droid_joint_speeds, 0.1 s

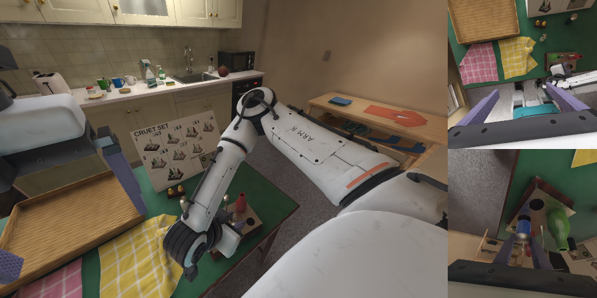R joints 96 14 -126 124 79 -101 6, 324 -230 117, 19 -66 -73, 96 27 1, 40. L joints 117 22 -79 107 121 -102 90, 325 48 397, 0 0 -100, 0 -100 0, 128. Torso joints 382. Base. Head -35 37. Camera 141 -50 605, 65 -46 -60, -58 -81 0

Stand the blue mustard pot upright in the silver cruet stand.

[-0.04, 0.00, -0.03, -0.04, -0.05, 0.02, -0.01, 0.75, 0.00, -0.01, 0.00, -0.01, 0.00, 0.00, 0.00, 0.00, 0.000, 0.000, 0.000, 0.00, 0.00, 0.00]
